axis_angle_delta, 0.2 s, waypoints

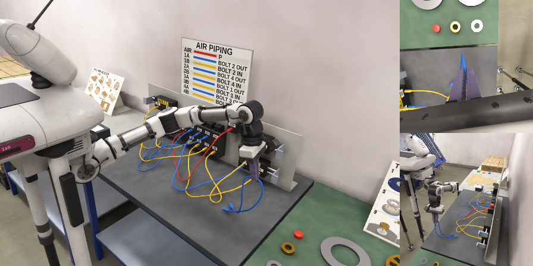R 592 -488 1140, 3 -20 -98, -99 -16 0, 5. Base. Camera -150 -853 1705, 69 57 -46, 65 -76 4

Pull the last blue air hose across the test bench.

position: 1.1 1.5 3.0; rotation: 0.00 0.00 -1.00 19.0; gripper: 0.0
base: 0.0 0.0 0.0
